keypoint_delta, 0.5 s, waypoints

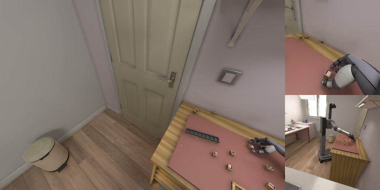R 584 550 231, -52 82 25, 44 0 90, 24, tips 13 14 105, 13 64 105, 5 37 61, -9 34 55. Base. Head 0 40. Camera 1441, 0 64 77, 100 0 0

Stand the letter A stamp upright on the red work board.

R488465522507506493520511496t500499500i500500500m500500500r500499501 B500500500 E500500
